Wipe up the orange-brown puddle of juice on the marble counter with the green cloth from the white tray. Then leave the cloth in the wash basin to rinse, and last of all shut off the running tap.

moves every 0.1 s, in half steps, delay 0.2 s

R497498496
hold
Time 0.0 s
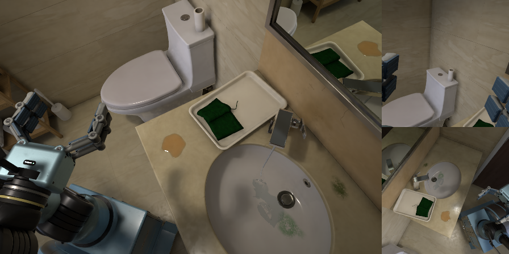C562 R437585309516507598598514483120

hold
hold
hold
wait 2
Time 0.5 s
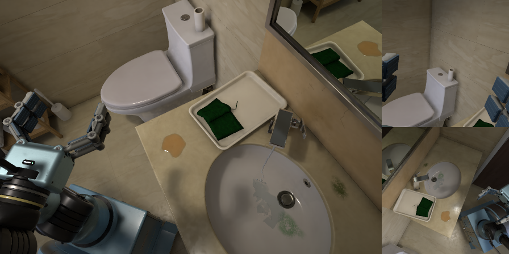C562 R437585309516507598598514483120

hold
hold
hold
R513520506496504501500
R529544515492510502500
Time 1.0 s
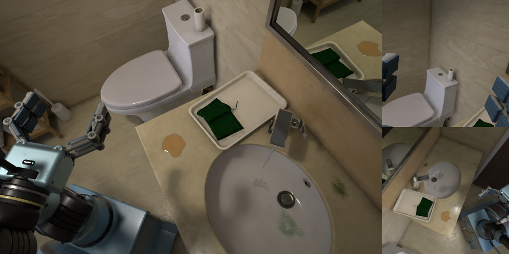C562 R437585309516507598598514483120

R541564524489514504500
R549576529487518505500
R551582533484520503500
R551582533484520503500
R553580532485520505500
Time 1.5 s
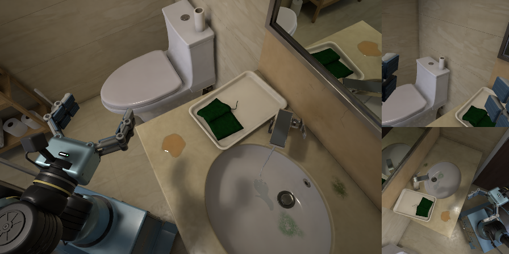C562 R445597314524514596595515474120

R553582530485520505500
R553582530482520503500
R553582532482520503500
R551582533483520505500
R551582531485520505500
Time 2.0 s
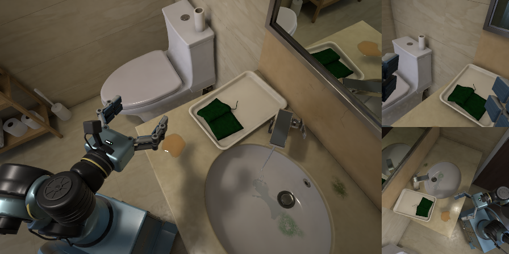C562 R460619324539528588589513456120

R553580530484520503500
R553580532482520503500
R553580532483520505500
R553580532485520505500
R553582530484518503500
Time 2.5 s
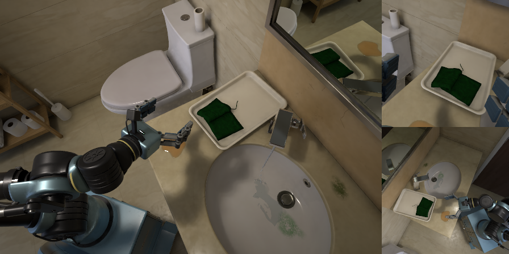C562 R474641333552541575580510440120

R551580531484518503500
R551576531485518505500
R547570530485518505500
R539558523487514505500
R527542515491510504500
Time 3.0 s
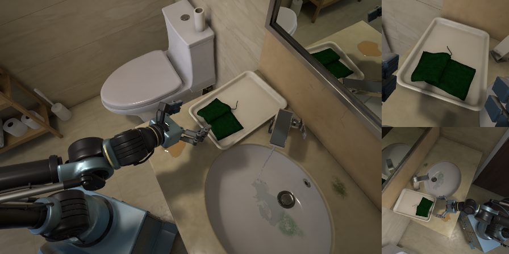C562 R489664344562553558567503426120

R515522505
hold
hold
hold
hold
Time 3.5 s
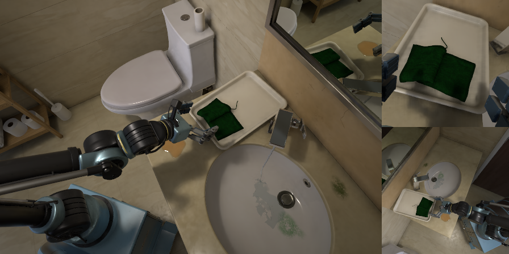C562 R494672347564557551562500422120

hold
R499496494
hold
R501496494
hold
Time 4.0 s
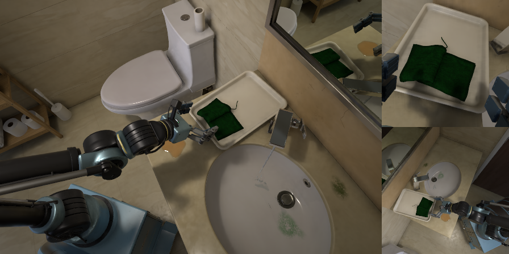C562 R494672347564557551562500422120

hold
hold
hold
hold
hold
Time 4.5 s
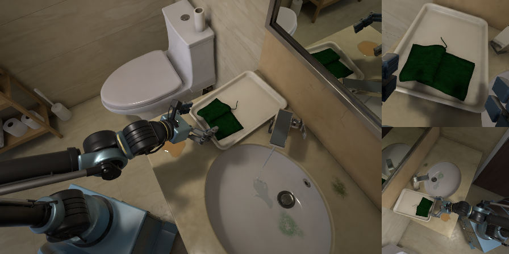C562 R494672347564557551562500422120

hold
hold
hold
hold
hold
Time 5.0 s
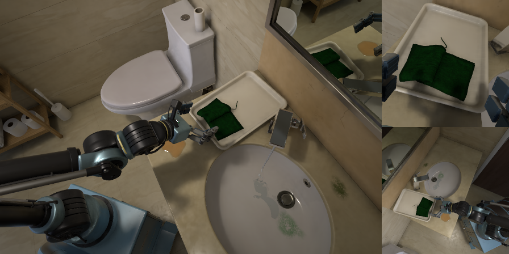C562 R494672347564557551562500422120

hold
hold
hold
hold
R514514511500500500465
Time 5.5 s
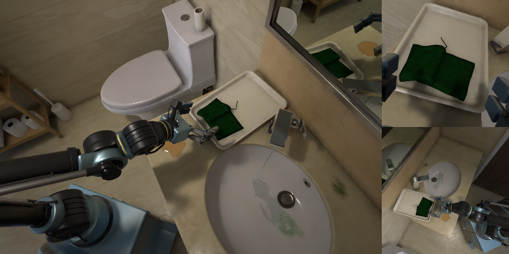C562 R494672347564557551562500422120

R530530527
R545544540
R548550546
R545554542500498500500
R537554533
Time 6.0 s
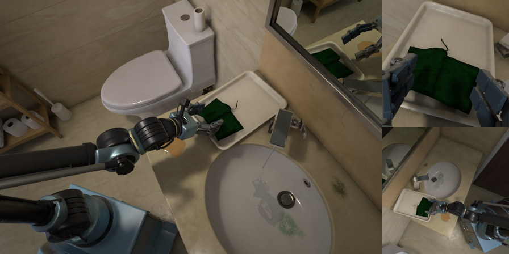C562 R501679353564557551562500422084

R525548522
R517538513
R507520505
hold
hold
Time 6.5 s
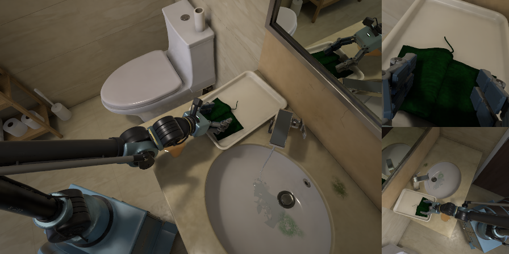C562 R509692361564557552563500422085

R501498496
hold
hold
hold
hold
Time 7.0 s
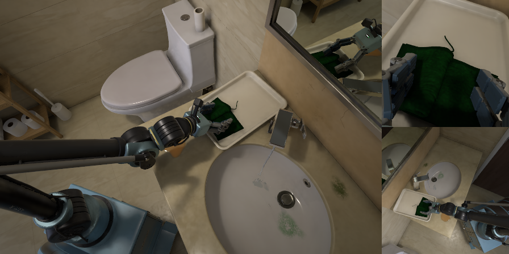C562 R509692361564557552563500422085

hold
hold
hold
hold
hold
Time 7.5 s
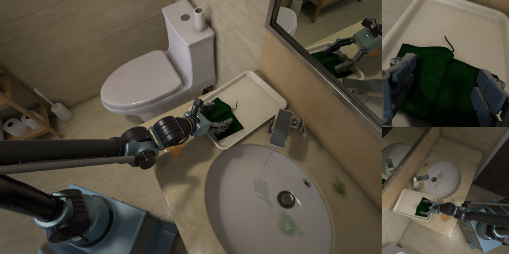C562 R509692361564557552563500422085

hold
hold
R500498498500500500460
R500500498500500500490
R502500498500500500490
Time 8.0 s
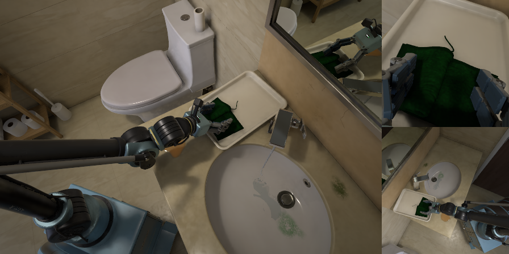C562 R509692361564557552563500422085

R502502498498500500490
R502500498498500500490
R500502498500500500490
R502504498500500500490
R502502498500500500490
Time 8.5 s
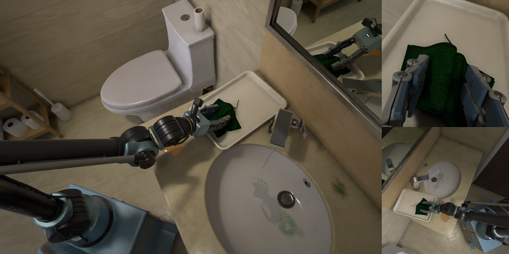C562 R509692361564557552563500422058

R502504498498500500490
R502504498498500500490
R500504498500500500490
R502504500500500500490
R502504500498500500490
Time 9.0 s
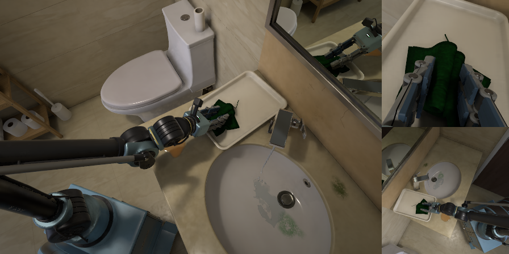C562 R509692361564557552563500422038

R502504498498500500490
R502504498500498500490
R502504498500498500490
R502504498498500502490
R502504500498500502491
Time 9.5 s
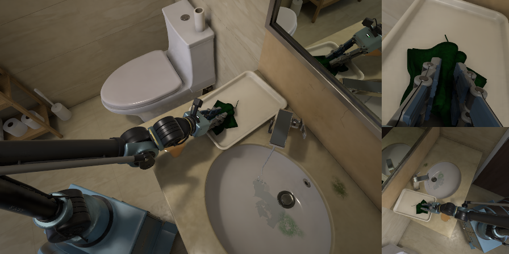C562 R509692361564556552563500422020

R502504500500500500491
R500504498500500500492
R502504498498500500492
R502504498498500502492
hold
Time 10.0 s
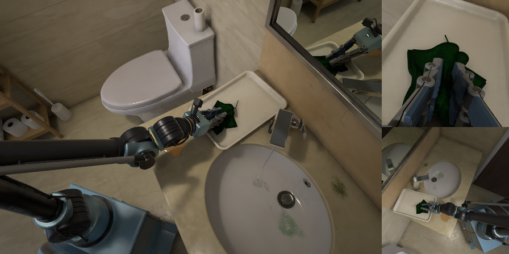C562 R509692361564556552563500422016

R502504498500500500500
hold
hold
hold
hold
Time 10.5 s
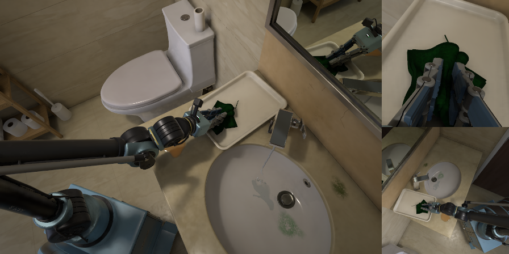C562 R509692361564556552563500422016

hold
hold
R497476496
R492448491
R483422487
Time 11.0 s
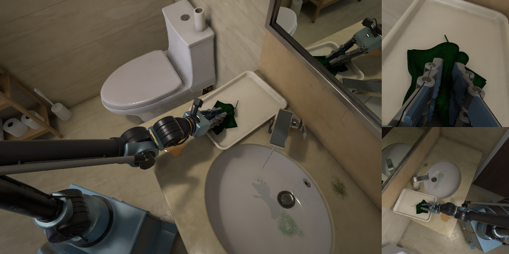C562 R509692361564557552563500422016

R473412485500498500500
R454414483500496500500
R435428480500492500500
R417450482500490500500
R405472482500488500500
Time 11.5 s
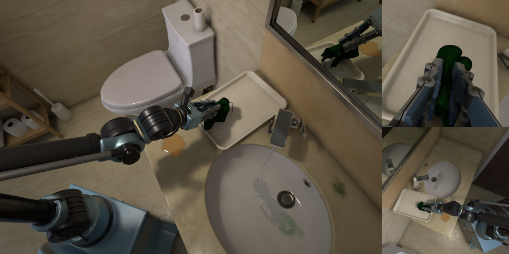C562 R501672358562558552564500423015

R399488483500486500500
R399496483500486502500
R401498485498486502500
R407498486498486502500
R426498486498488502500
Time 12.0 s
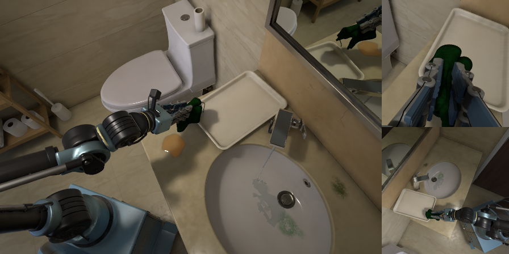C562 R476667354557559557571500430015

R445498490500492502500
R470498494
hold
hold
R502498498500498500500
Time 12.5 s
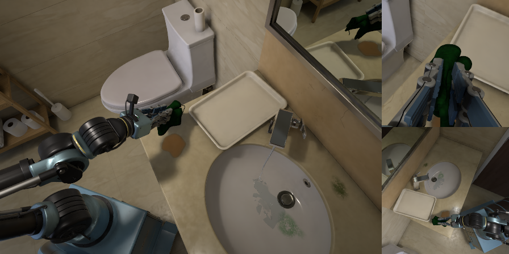C562 R461667352552560560576500434015

hold
hold
R499496496500498500500
hold
hold
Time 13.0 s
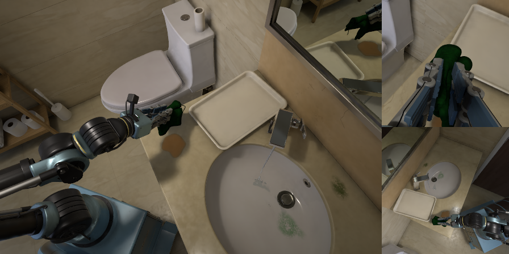C562 R461667352552560560576500435015

hold
hold
hold
hold
hold
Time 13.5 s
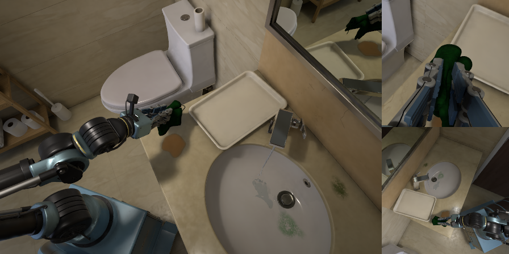C562 R461667352552560560576500435015

hold
hold
hold
R493526493
R486556491
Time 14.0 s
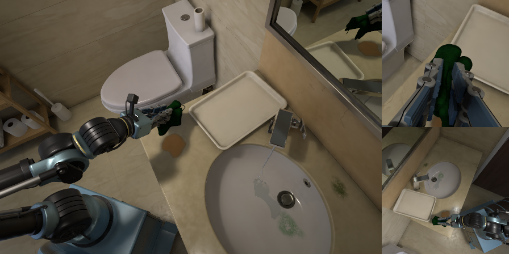C562 R461667352552560560576500435015

R481572487
R481574487
R483572485
R488562482498500502500
R502538467498502502500
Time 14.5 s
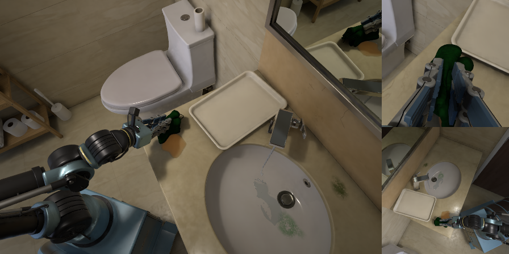C562 R457683350552560561576500435015

R515516450498506502500
R525504438500508500500
R531500431500510500500
R533498428498510500500
R532498426498510500500
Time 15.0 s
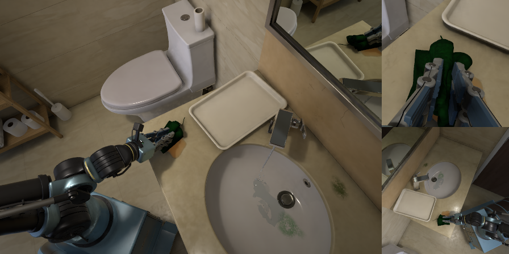C562 R460691339555560559573500432015

R532498426498510500500
R533500428500512500500
R522500435500510500500
R507500444498508500500
R486500462
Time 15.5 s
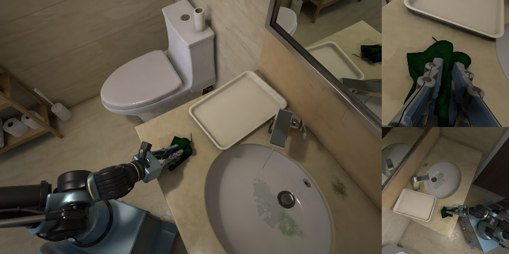C562 R468691321559560554567501425015

R471500485
R464498515500496500500
R466498543500492500500
R467498559500490500500
R466496564502488500500
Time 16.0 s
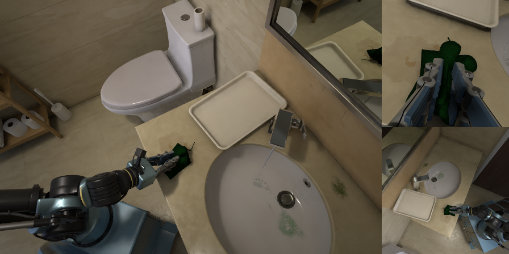C562 R463691319560561553566500425015

R466496564502488500500
R466496564502488502500
R466496566502488502500
R470498565500486500500
R488498562500488500500
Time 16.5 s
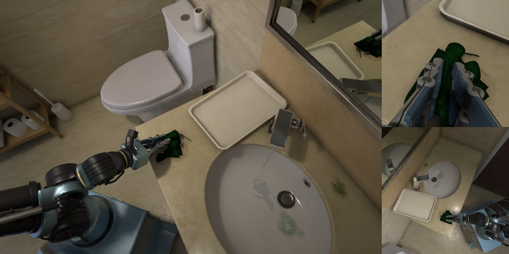C562 R455691336555561557572500431015

R508496553
R534496538
R553496520502500502500
R555496487502504500500
R546496456500508500500
